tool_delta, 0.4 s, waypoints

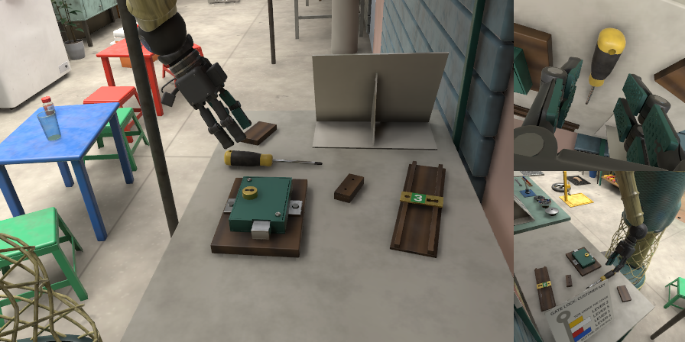R -76 393 815, 49 87 -8, 16 0 99, 48. Camera 1276, -4 52 85, 100 8 0

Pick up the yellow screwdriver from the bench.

R505501509499500500500
